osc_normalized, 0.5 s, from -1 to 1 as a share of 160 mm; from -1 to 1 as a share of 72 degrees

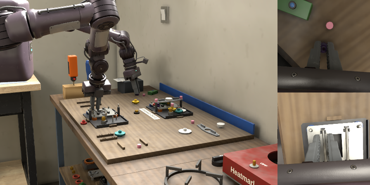R 374 132 56, -6 34 -94, 98 17 0, 12. L 625 440 38, 22 -15 -96, -57 -82 0, 11. Base. Camera 222 -1383 487, 21 95 -24, 98 -22 -1

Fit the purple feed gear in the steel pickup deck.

[0.018, -0.016, 0.132, 0.000, 0.000, 0.000, 0.77, -0.023, -0.037, 0.106, 0.000, 0.000, 0.000, 0.99, 0.000, 0.000, 0.000]
